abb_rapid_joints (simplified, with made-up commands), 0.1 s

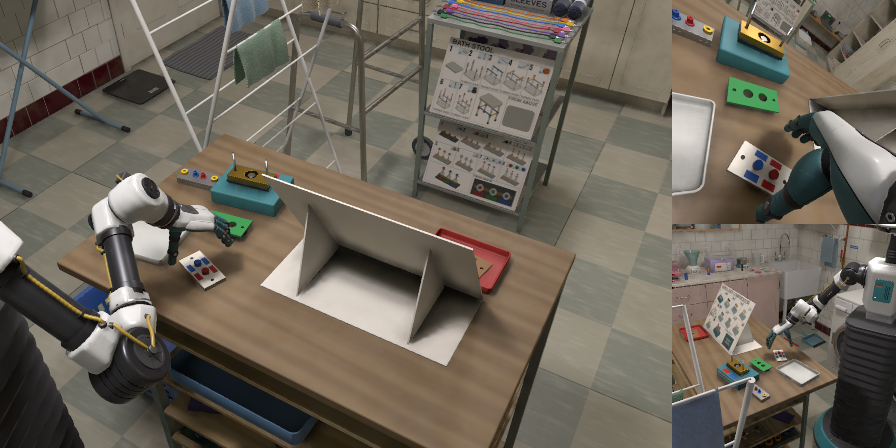R joints -11 41 130 7 -94 65, 362 -400 69, 0 1 -100, 71 -71 0, 96, tips 15 -12 123, 21 106 124, 4 105 125, -13 104 122, -28 102 104. Torso joints 360. Base. Camera -612 -786 993, 76 7 -65, 9 -100 -1
MoveAbsJ [-11.0,40.6,130.3,7.2,-93.8,64.5], v10, fine, tool0;
g_MoveTo 96.0;
Set_thumb [15.4,-12.2,122.9];
Set_index [21.5,105.5,124.0];
Set_middle [3.9,105.2,125.2];
Set_ring [-12.8,103.7,122.2];
Set_little [-28.5,101.7,103.7];
Set_torso [359.6];
Set_base [0.0,0.0,0.0];

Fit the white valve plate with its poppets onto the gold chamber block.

MoveAbsJ [-11.1,40.1,130.1,6.7,-93.5,64.3], v20, fine, tool0;
g_MoveTo 85.8;
Set_thumb [15.4,1.8,123.9];
Set_index [21.4,91.5,125.0];
Set_middle [3.9,94.2,125.1];
Set_ring [-12.8,94.7,121.2];
Set_little [-27.5,95.7,106.7];
